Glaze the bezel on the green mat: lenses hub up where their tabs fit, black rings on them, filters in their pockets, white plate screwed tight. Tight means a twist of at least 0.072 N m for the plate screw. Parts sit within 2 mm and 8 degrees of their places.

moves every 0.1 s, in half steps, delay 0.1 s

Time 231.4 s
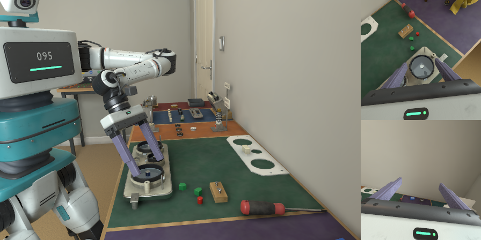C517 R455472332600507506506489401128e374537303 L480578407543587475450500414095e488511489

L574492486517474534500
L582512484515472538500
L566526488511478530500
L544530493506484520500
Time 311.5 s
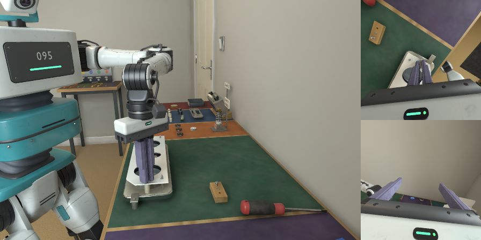C517 R455472332600507506507489401128e374537303 L479582392500600500421500438007e486509467

L502500502500554498500
L502500502500536498500
L502500502500520500500
L502500502502520500500
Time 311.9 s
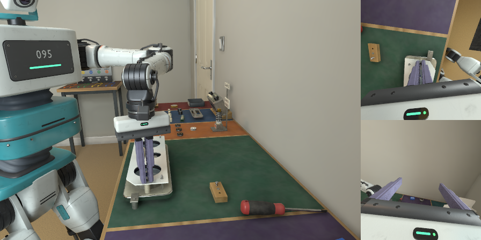C517 R455472332600507506507489401128e374537303 L479582392500600499405500467007e486509468

L502500502502522500500
L502500502500514500500
hold
hold
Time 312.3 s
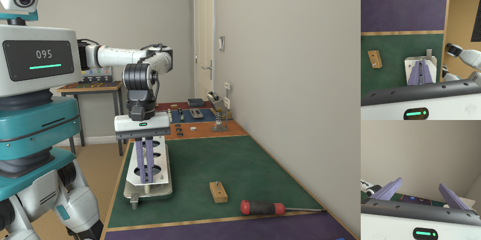C517 R455472332600507506507489401128e374537303 L479582393500600500402500479007e486509467

L502500502502500498510
L502500502502500498507
hold
hold
